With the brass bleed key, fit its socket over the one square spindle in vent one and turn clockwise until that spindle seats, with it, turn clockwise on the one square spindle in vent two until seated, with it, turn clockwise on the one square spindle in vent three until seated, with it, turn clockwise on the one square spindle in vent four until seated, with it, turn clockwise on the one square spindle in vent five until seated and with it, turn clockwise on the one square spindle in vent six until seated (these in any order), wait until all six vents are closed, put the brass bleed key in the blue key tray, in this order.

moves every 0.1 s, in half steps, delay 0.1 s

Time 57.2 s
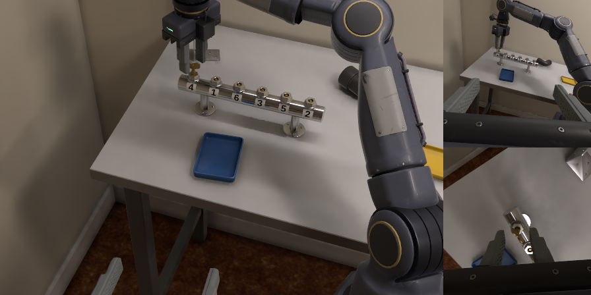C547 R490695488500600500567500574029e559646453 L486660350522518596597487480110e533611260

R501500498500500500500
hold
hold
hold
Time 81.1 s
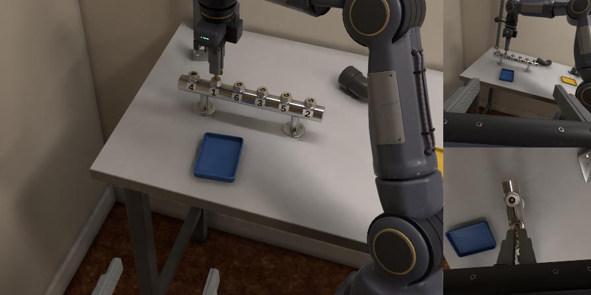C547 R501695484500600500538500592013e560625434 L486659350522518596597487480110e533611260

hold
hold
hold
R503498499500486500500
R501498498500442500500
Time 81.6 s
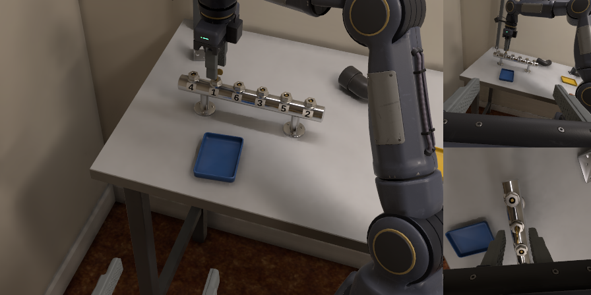C547 R501695484500600500538500592034e560625434 L486660350522518596597487480110e533611260

R501498498500402500500
R501498498500382500500
R503498499502378501500
R503498499502376501500e512508513
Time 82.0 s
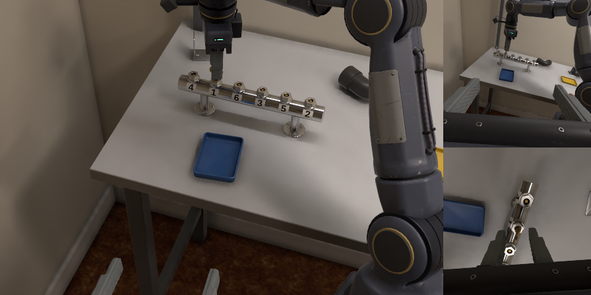C547 R501695484500600500482500598034e561625435 L486660350522518596597487480110e533611260

R503500499501378498500
R501500498501376498500
R501498498500376500500
R503498497500378500500
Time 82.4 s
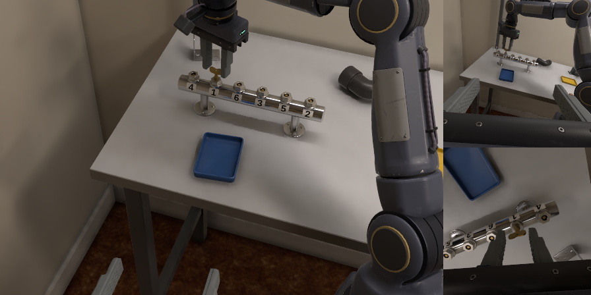C547 R501695485500600501413500550034e563627437 L486660350522518596597487480110e533611260

R503498499500376500500e511512515
R501500498500378500500
R500498500500378500500
R501498498501376498500
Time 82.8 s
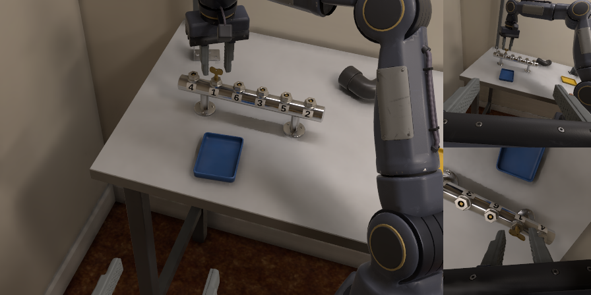C547 R501695485499600500406499467034e565629440 L486660350522518596597487480110e533611260

R501498496501378498500e509512514
R503500497500378500500
R503498499500378500500
R501498498500378500500
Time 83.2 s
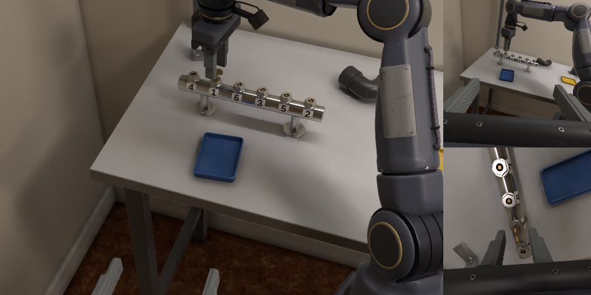C547 R501695484500600500464500407034e567631442 L486659350522518596597487480110e533611260

R501498498500378500500
R501500498500378500500e511516515
R503498499502378501500
R501498498500378500500
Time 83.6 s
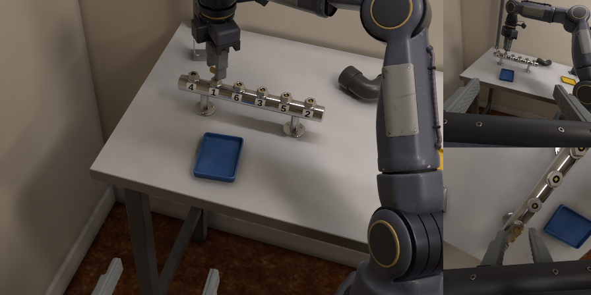C547 R501695484500600500548500412034e569633445 L486660350522518596597487480110e533611260

R501498498500376500500
R501500498500378500500e509518516
R501498496500380500500
R503498499500378500500
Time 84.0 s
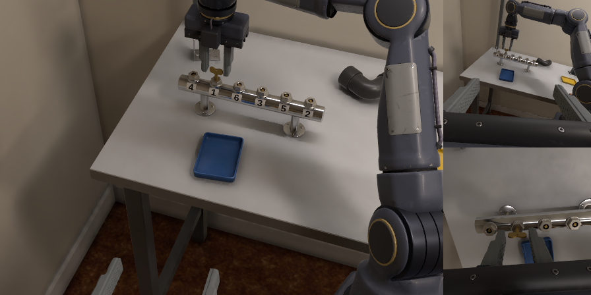C547 R501695484500600500598500480034e570636447 L486659350522518596597487480110e533611260

R501498498502378501500
R503498499502390501500e508518514
R501498498500410500466
R503498499500446500500
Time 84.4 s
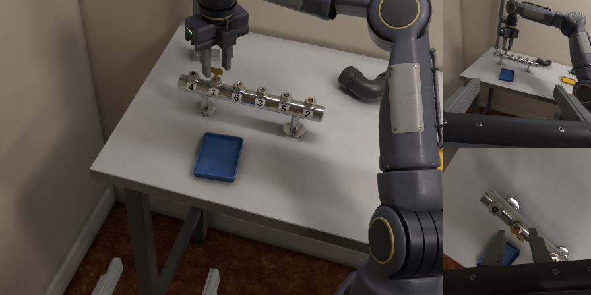C547 R501695484500600500581500559034e572639450 L486660350522518596597487480110e533611260

R501498498
hold
hold
hold
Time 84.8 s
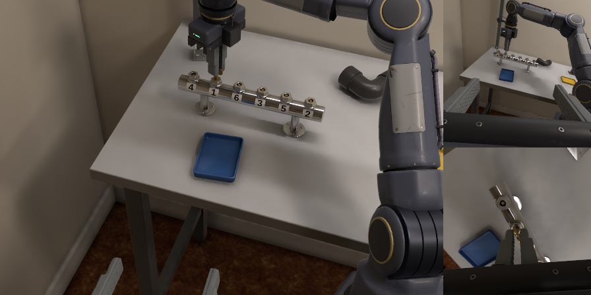C547 R501695484500600500565500576002e572640451 L486659350522518596597487480110e533611260

hold
hold
R501498498500546500500
R501498498500592500500
R501498498500614500500
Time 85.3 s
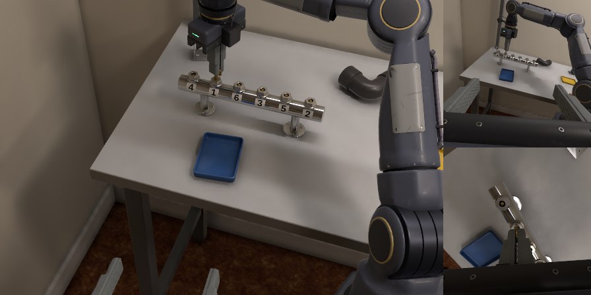C547 R501695484500600500572500569002e572640450 L486659350522518596597487480110e533611260

R501498498500614500500e495488490
R501498498500618500500
R501498498500616500500
R501498498500616500500
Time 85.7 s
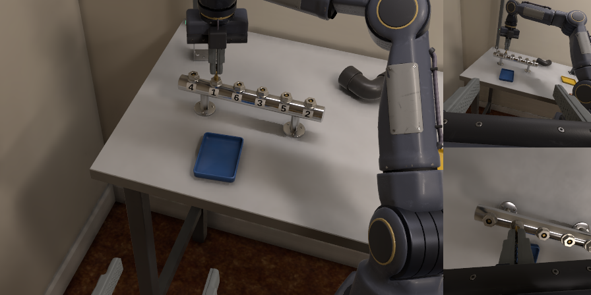C547 R501695484500600500600500494002e571637448 L486659350522518596597487480110e533611260

R503498499500618500500
R503498499500618500500e494490489
R503498499500618500500
R503498499500616500500
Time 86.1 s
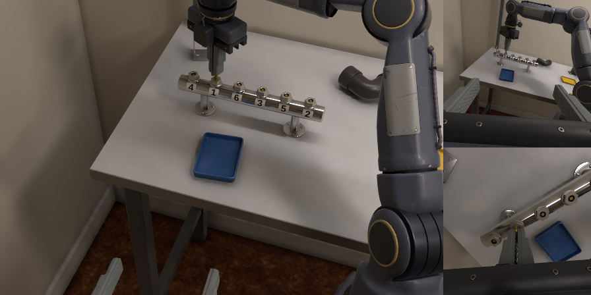C547 R501695484500600500564500423002e569634445 L486660350522518596597487480110e533611260

R501498498500618500500
R501498498500616500500e493490491
R501498498500618500500
R501498496500618500500
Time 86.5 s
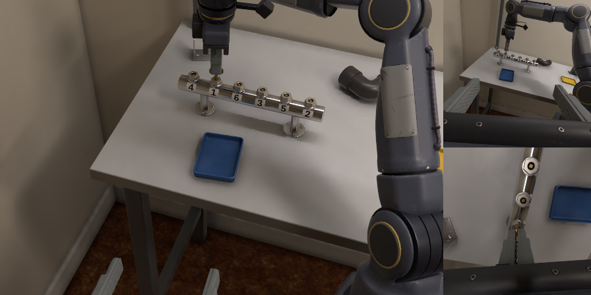C547 R501695485500600500487500401002e567631443 L486659350522518596597487480110e533611260

R503498497500616500500
R503498497500616500500
R501498498500618500500e492496493
R501498498500616500500
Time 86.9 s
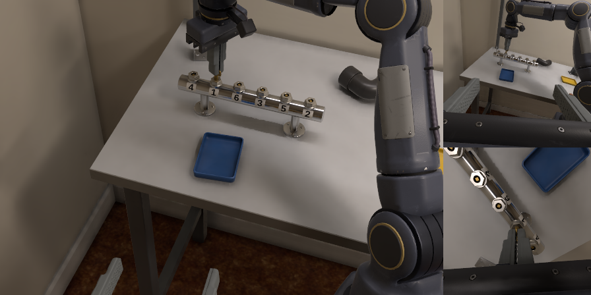C547 R501695485500600500418500443002e566629440 L486660350522518596597487480110e533611260

R501498498500616500500
R501498496499618502500
R501498496499616502500
R501498496500618500500
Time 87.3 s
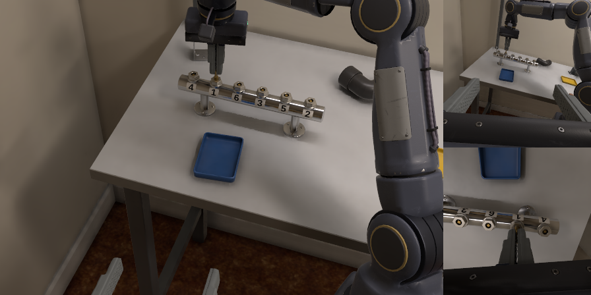C547 R501695485500600500402500521002e564627438 L486659350522518596597487480110e533611260

R501498498500616500500e493496495
R501498498500618500500
R501498498499616502500
R501498498500618500500
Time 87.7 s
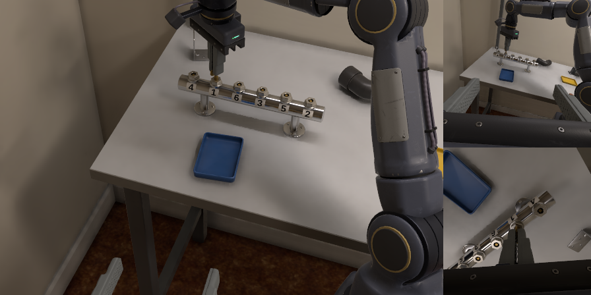C547 R501695485500600500449500586002e562626436 L486659350522518596597487480110e533611260

R501498498500608500500
R501498498500572500500
R501498498502528501500
hold
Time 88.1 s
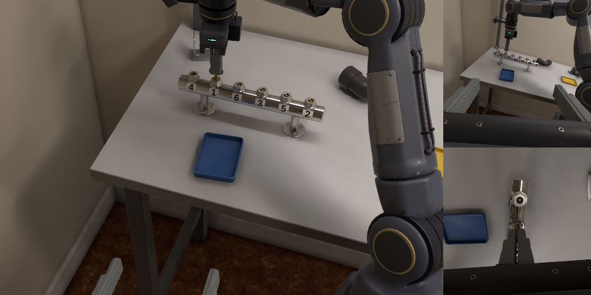C547 R501696485500600500517500599002e560625434 L486660350522518596597487480110e533611260

hold
R501496498500500500532
hold
hold
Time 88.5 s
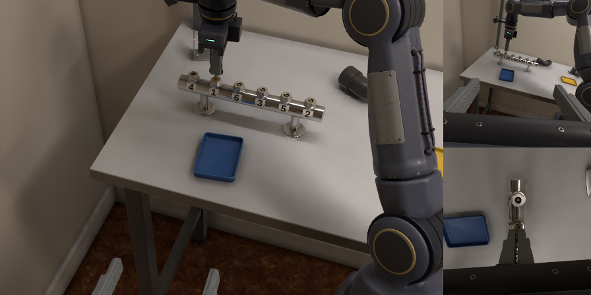C547 R501696484500600500520500598002e560625434 L486660350522518596597487480110e533611260

hold
hold
hold
hold
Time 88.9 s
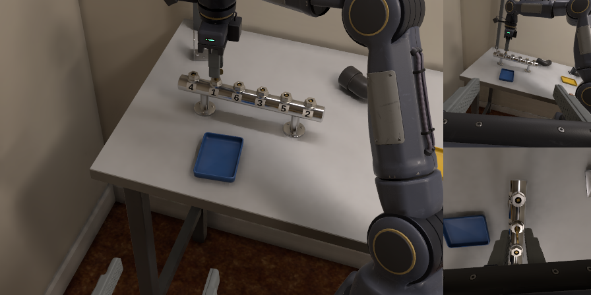C547 R501695484500600500520500598029e560625434 L486659350522518596597487480110e533611260

hold
R503500499500492500500
R503500499500456500500
R501500498500414500500e511508511
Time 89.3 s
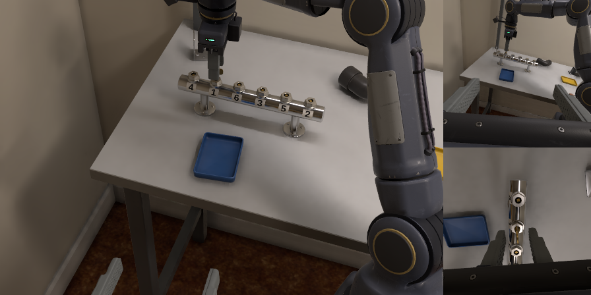C547 R501695484500600500518500598034e560625434 L486660350522518596597487480110e533611260

R501498498500392500500
R503498499500388500500
R503498499500384500500
R501498496500384500500
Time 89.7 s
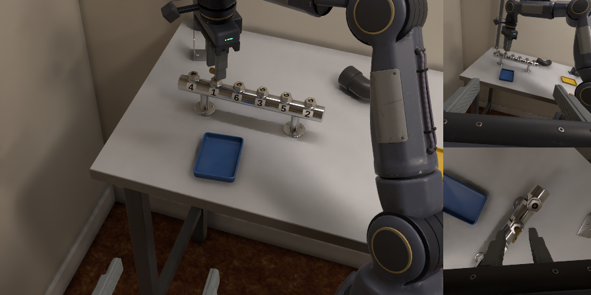C547 R501695485500600501453500588034e562626436 L486660350522518596597487480110e533611260

R501498498500388500500
R503498499500388500500e509510514
R503500499500386500500
R503500499500386500500
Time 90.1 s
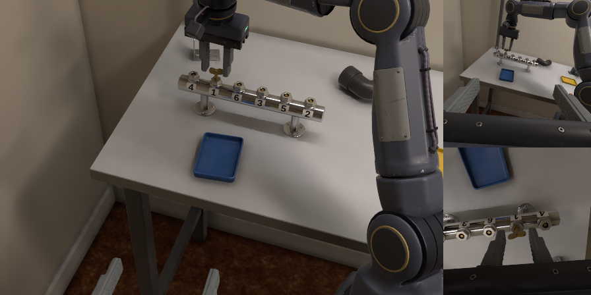C547 R501695484500600500403500526034e564627438 L486659350522518596597487480110e533611260

R501498498500386500500
R501498498500388500500
R501498498501388498500e509512514
R501498498501388498500
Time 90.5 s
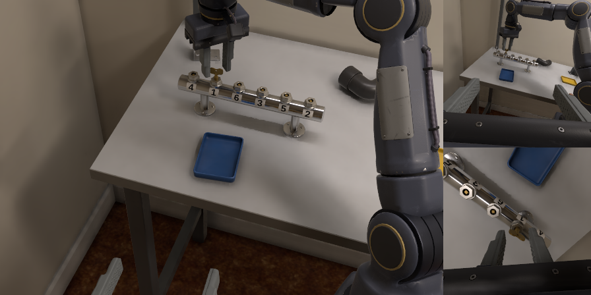C547 R501696484500600500414500448034e565629440 L486660350522518596597487480110e533611260

R503498499500394500500
R503498499500412500466
R501498496500444500500
R501498498500476500500
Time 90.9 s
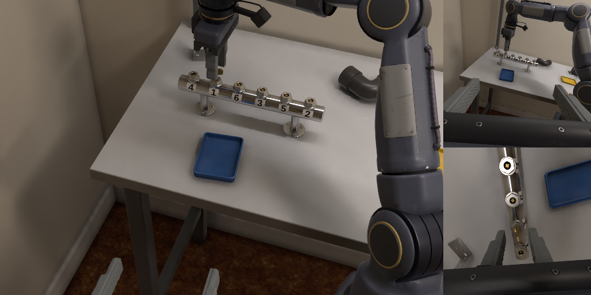C547 R501696485500600500470500404034e567631442 L486660350522518596597487480110e533611260

hold
hold
hold
hold
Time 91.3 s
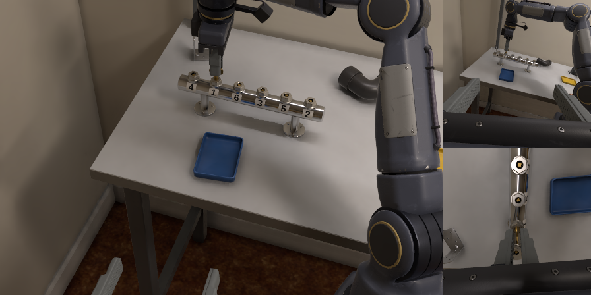C547 R501696485500600500481500402003e567631443 L486660350522518596597487480110e533611260

hold
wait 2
R501498496500526500500
R501498496500550500500
R501498498500562500500
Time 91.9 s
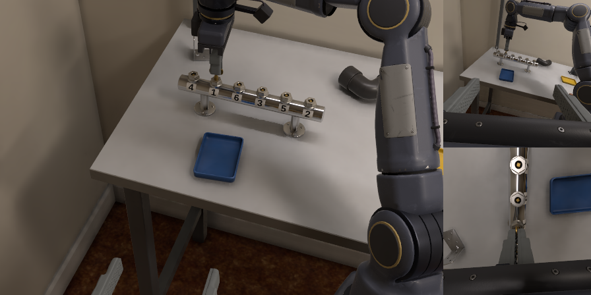C547 R501696485500600500475500403002e567631442 L486660350522518596597487480110e533611260

R501498498500562500500e499500497
R501498498500558500500
R501498498500552500500
R501498498502540501500
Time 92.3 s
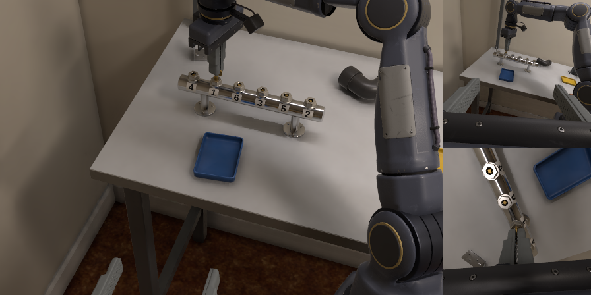C547 R501696485500600500437500422002e566630441 L486660350522518596597487480110e533611260

R501498498502530501500
R501498498500524500500
R501498498499522502500
R501498498499522502500
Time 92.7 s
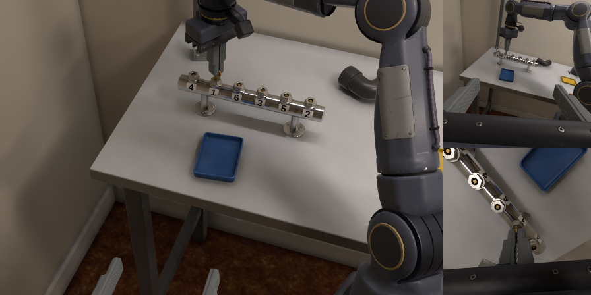C547 R501696484500600500420500440002e566629441 L486659350522518596597487480110e533611260

R503498499500522500500
R501498498500494500500
hold
hold
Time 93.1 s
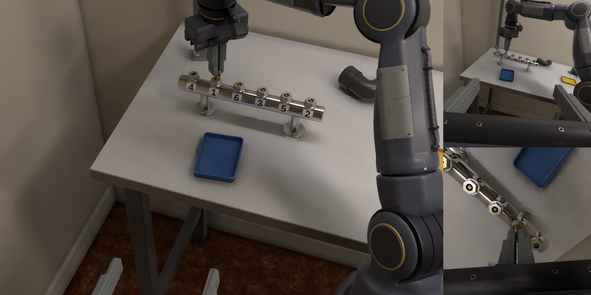C547 R501696485500600500416500446002e565629440 L486660350522518596597487480110e533611260

hold
hold
R501496498500492500500
R501494498500486500500
R501482498500488500500
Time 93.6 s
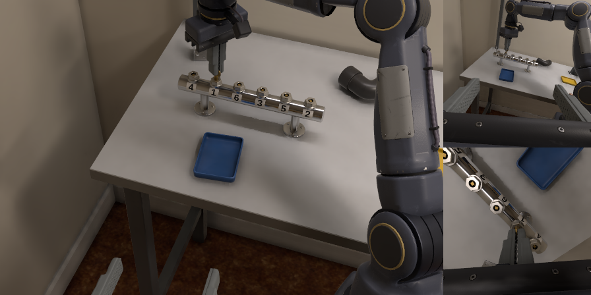C547 R501696485500600500419500441002e565629440 L486660350522518596597487480110e533611260

R501472496500490500500
R503474497500468500500
R505482498500440500500
R510486497500414500500
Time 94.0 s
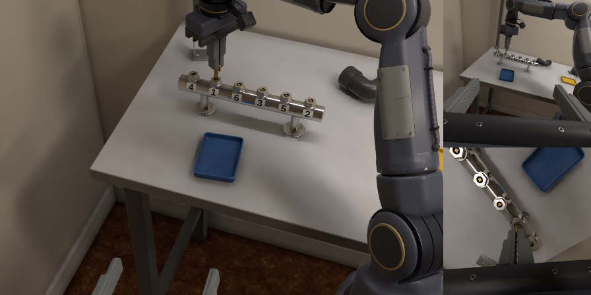C547 R501692484500600500428500431002e566629440 L486659350522518596597487480110e533611260

R516486493500400500500
R521484491500392500500e525498501
R524484492500392500500e527498502
R526488493500392500500e529498498
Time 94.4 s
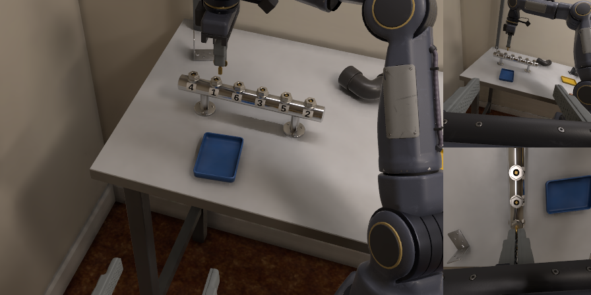C547 R504689483500600500486500401002e569629440 L486659350522518596597487480110e533611260

R525490491500392500500e526496495
R526494489500390500500e526496495
R525494491500390500500e527496496
R523500492500388500500e524498499
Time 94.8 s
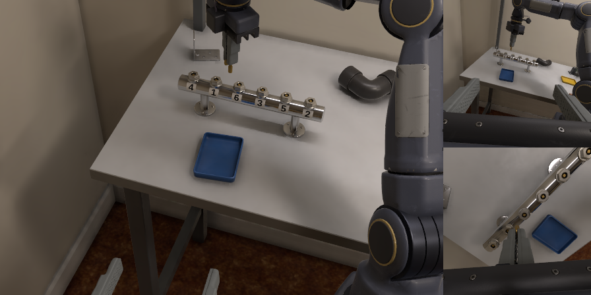C547 R509687482500600500559500419002e574628440 L486660350522518596597487480110e533611260

R517502494500392500500e521502502
R510506495500398500500e515506506
R506506496500406500500e512508509
R503506497500420500500
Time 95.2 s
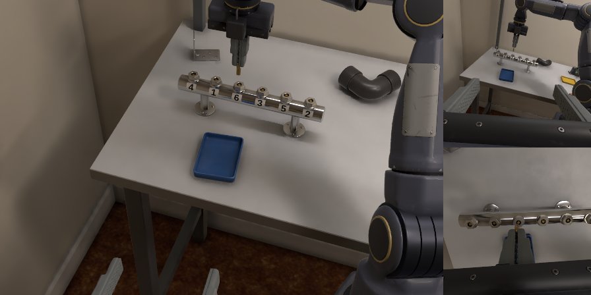C547 R512688481500600500598500482002e579628440 L486660350522518596597487480110e533611260

R503504497500440500500
R503504499500466500500
R503500499502486501500
R501498498
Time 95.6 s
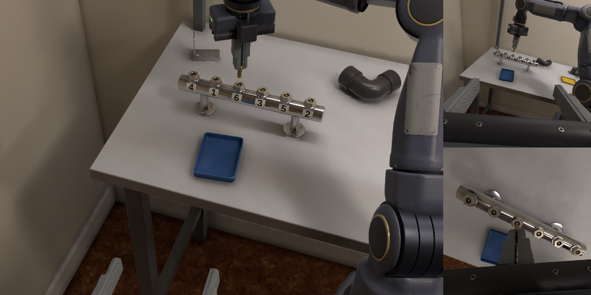C547 R512689481500600500597500526002e580629441 L486660350522518596597487480110e533611260

hold
hold
hold
R501500498
R501506496
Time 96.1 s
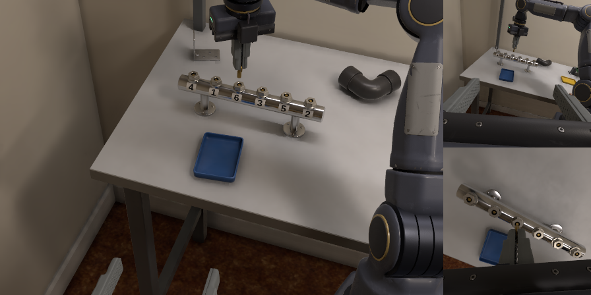C547 R512689481500600501596500527002e580629441 L486660350522518596597487480110e533611260

R504510495
R503510497
R503508497
R501508498
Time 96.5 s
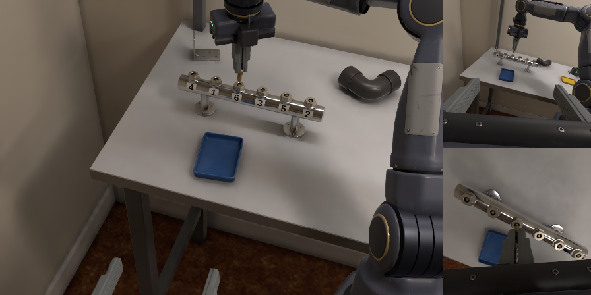C547 R513691481500600501596500527002e580629441 L486659350522518596597487480110e533611260

R501510498
R501508498
R501508498
R503504499
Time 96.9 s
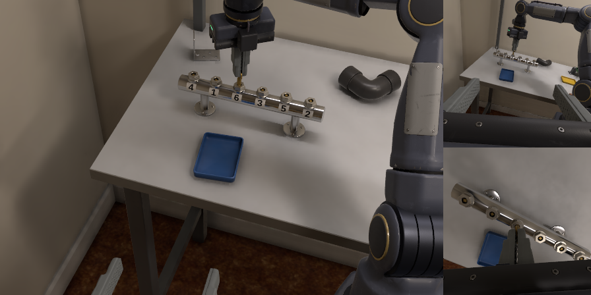C547 R512694481500600501596500527002e580629442 L486660350522518596597487480110e533611260

R503504499
R501502498500502500500
R501502498500506500500
R501500498500512500500
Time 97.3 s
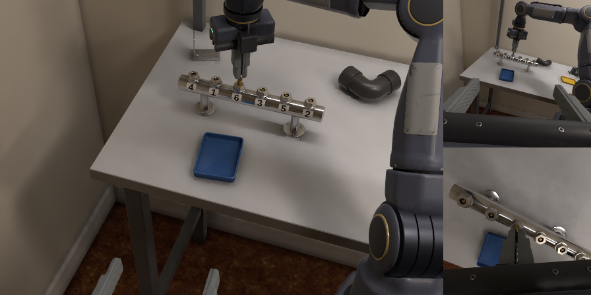C547 R512695481500600500597500526002e580630442 L486660350522518596597487480110e533611260

R501500498500514500500
R501500498500510500500
hold
hold
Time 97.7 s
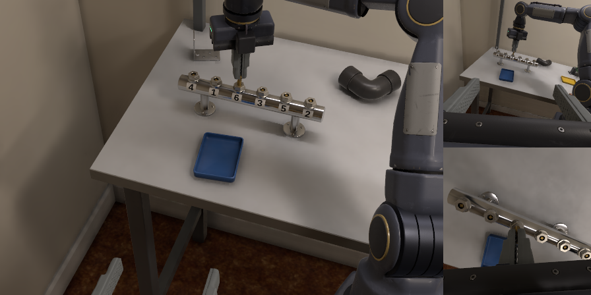C547 R512695481500600500598500518002e580630442 L486659350522518596597487480110e533611260

R501498498500544500500
R503498499500586500500e495494491
R503498499502610501500
R503498499502610501500
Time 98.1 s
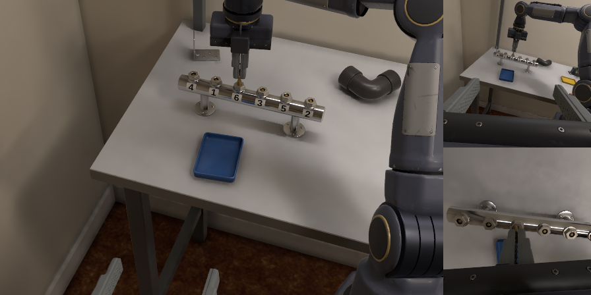C547 R512695481500600500598500480002e579629441 L486660350522518596597487480110e533611260

R501498498502608501500
R501498498500610500500
R501498498500610500500e494492493
R503498499500608500500
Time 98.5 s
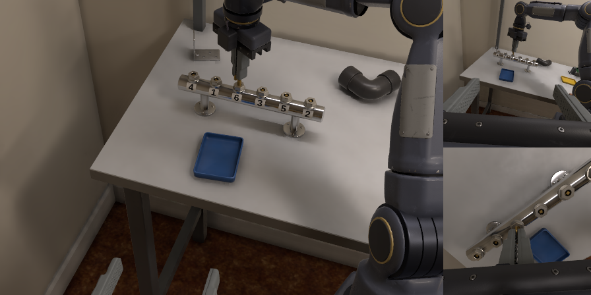C547 R512695481500600500557500418002e577626438 L486659350522518596597487480110e533611260

R503498499500610500500
R503498499500608500500
R501498498502610501500
R501498498502610501500
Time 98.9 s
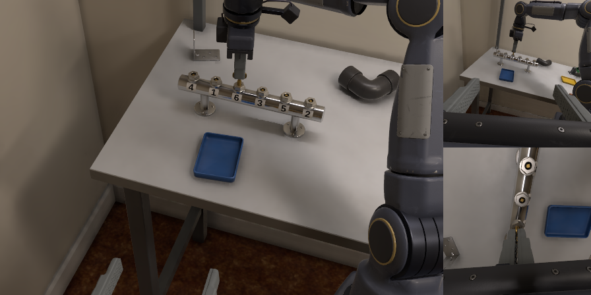C547 R512695481500600500483500401002e576625436 L486660350522518596597487480110e533611260

R501498498500608500500e496496494
R501498498499610502500
R501498498499610502500
R501498498502610501500
